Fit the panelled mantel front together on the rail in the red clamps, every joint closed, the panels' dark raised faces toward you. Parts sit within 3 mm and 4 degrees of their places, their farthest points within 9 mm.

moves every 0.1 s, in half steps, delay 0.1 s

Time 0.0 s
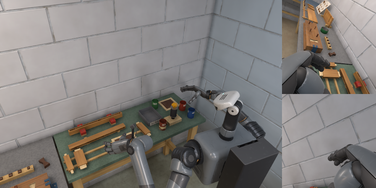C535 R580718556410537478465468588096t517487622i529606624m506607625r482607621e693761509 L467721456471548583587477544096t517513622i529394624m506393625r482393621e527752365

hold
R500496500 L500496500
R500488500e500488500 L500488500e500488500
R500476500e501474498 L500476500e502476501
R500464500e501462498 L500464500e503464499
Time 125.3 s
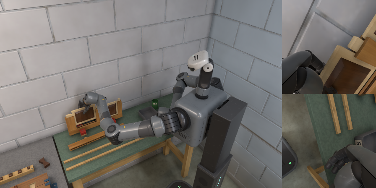C535 R550773519565576495438557554050t517513623i527580625m506580625r484580621e579705587 L398748550465593492537506407006t517469623i524446624m506448625r487449620e468708453

L501532498
L501524498
L501520498
L501518498
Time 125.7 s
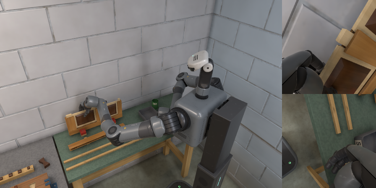C535 R550773519565576495438557554050t517513623i527580625m506580625r484580621e579705587 L398754550465593493537507407006t517469623i524446624m506448625r487449620e469710454

L501512498
L501504498
L501504498
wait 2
L500504500t500480493i499510496m500509495r500502499
L501502503t500501500i500501500m500501500r500501500
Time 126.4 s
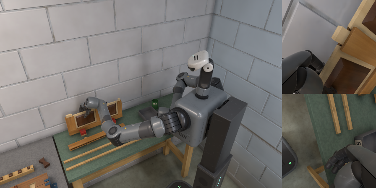C535 R550773519565576495438557554050t517513623i527580625m506580625r484580621e579705587 L398756550464593493537507407006t517469623i524446624m506448625r487449620e469711454

L503502503500500500500i500499500m500499500r500499500
L501498503t500501500i500498500m500498500r500498500
L503482499i500498500m500498500r500497500
L502462496t500501500i500497500m500497500r500497500
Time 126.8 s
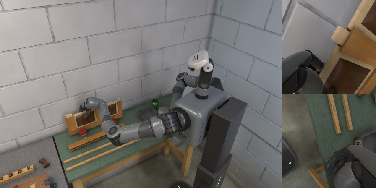C535 R550773519565576495438557554050t517513623i527580625m506580625r484580621e579705587 L398756551464593492537506407011t517472623i524443624m506445625r487447620e469711455

L503450495t500506500i501491500m500488500r499491500
L504446491501500498500t500511500i501486500m500486499r499486500
L506444483502498496500t500514500i502483500m500485499r498483501
L510448469503496493500t500515500i502482500m500483500r498481501
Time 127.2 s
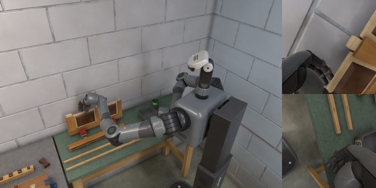C535 R550773519565576495438557554050t517513623i527580625m506580625r484580621e579705587 L399745549465593493537507407031t517480623i525432625m506433624r486435621e468708452

L522466442506492487500t500513500i501485500m500483500
L533492418508490484500t500506500r499488500
L534534417505490480500e512502415
L531572433503490479500e517510435
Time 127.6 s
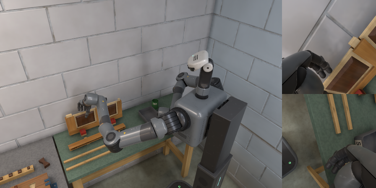C535 R550773519565576495438557554050t517513623i527580625m506580625r484580621e579705587 L405741536474596495543507410062t517493623i527415625m506415624r484417621e468706439

R500500500 L525598454502490481500
L522606471501492483500
L522606477500492485500
L521598479501492487500
